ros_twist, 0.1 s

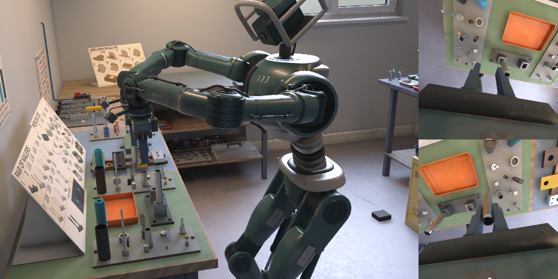R 516 -141 982, 0 0 -100, 1 -100 0, 21. L 502 128 1020, -1 0 -100, 1 -100 0, 33. Base. Camera 581 1391 1498, -20 -92 -33, -98 22 -3

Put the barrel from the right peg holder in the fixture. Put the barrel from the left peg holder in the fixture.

right_twist: {linear: {x: -0.124, y: 0.200, z: 0.026}, angular: {x: 0.00, y: 0.00, z: 0.00}}
right_gripper: {position: 0.000}
left_twist: {linear: {x: 0.126, y: 0.203, z: -0.017}, angular: {x: 0.00, y: 0.00, z: 0.00}}
left_gripper: {position: 0.033}
cmd_vel: {linear: {x: 0.000, y: 0.000}, angular: {z: 0.00}}
